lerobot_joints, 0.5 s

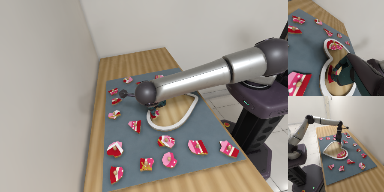R joints -42 62 -57 64 13 90 112, 591 43 60, -1 -2 -100, -44 -90 2, 1, tips 15 34 125, 16 57 126, 7 45 64, -10 42 58, -21 41 53. Torso joints 565. Base. Camera 673 514 561, -7 -76 -64, -98 18 -11
{"j1.pos": -41.7, "j2.pos": 61.7, "j3.pos": -56.8, "j4.pos": 64.0, "j5.pos": 13.3, "j6.pos": 89.9, "j7.pos": 111.7, "grip.pos": 1, "thumb_x.pos": 14.9, "thumb_y.pos": 34.5, "thumb_z.pos": 124.7, "index_x.pos": 16.2, "index_y.pos": 57.1, "index_z.pos": 125.9, "middle_x.pos": 6.6, "middle_y.pos": 44.6, "middle_z.pos": 64.4, "ring_x.pos": -10.3, "ring_y.pos": 41.8, "ring_z.pos": 58.0, "little_x.pos": -21.5, "little_y.pos": 40.7, "little_z.pos": 52.5, "t1.pos": 564.9, "forward.pos": 0.0, "left.pos": 0.0, "turn_left.pos": 0.0}

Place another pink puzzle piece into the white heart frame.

{"j1.pos": -41.5, "j2.pos": 62.3, "j3.pos": -56.4, "j4.pos": 63.8, "j5.pos": 13.6, "j6.pos": 89.9, "j7.pos": 112.0, "grip.pos": 0, "thumb_x.pos": 16.9, "thumb_y.pos": 44.5, "thumb_z.pos": 121.7, "index_x.pos": 17.9, "index_y.pos": 47.5, "index_z.pos": 122.9, "middle_x.pos": 6.6, "middle_y.pos": 44.5, "middle_z.pos": 64.2, "ring_x.pos": -10.5, "ring_y.pos": 42.0, "ring_z.pos": 57.9, "little_x.pos": -20.9, "little_y.pos": 40.3, "little_z.pos": 52.7, "t1.pos": 564.9, "forward.pos": -0.1, "left.pos": -0.1, "turn_left.pos": 0.0}
